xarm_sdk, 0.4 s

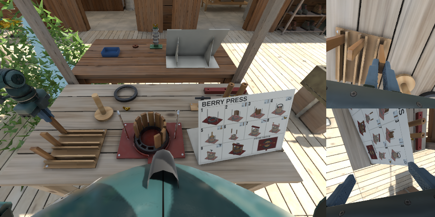R 338 -459 393, 35 1 -94, 93 7 35, 110. L 468 500 158, 0 0 -100, 100 0 0, 11. Base. Head 0 49. Camera 108 0 629, 66 0 -75, 0 -100 0
right.set_servo_cartesian([337.5, -458.6, 393.0, 159.6, 1.0, 93.9])
right.set_gripper_position(850)
left.set_servo_cartesian([468.4, 500.4, 158.0, 179.9, -0.2, 90.2])
left.set_gripper_position(84)
base.move(0.0, 0.0, 0.0)
head.move(0.0, 48.6)

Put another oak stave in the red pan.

right.set_servo_cartesian([337.4, -458.8, 392.8, 159.6, 1.0, 93.9])
left.set_servo_cartesian([456.2, 438.9, 207.3, 180.1, -0.2, 90.2])
left.set_gripper_position(0)
base.move(0.0, -0.1, 0.0)
